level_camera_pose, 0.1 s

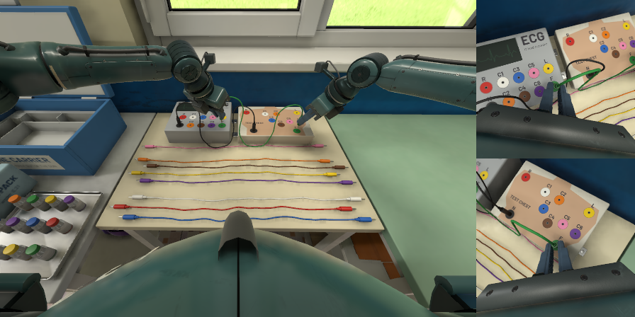R 211 340 467, -33 87 35, 71 -1 70, 10. L -60 320 469, 25 88 42, 86 0 -51, 11. Base. Head 0 49. Camera 431, 0 75 66, 100 0 0
R553585367467587535571499570010 L485580367525588542586500449011 B500500500 E500500

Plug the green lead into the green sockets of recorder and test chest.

R553586367467588535571499570000 L485581367524588541586500449000
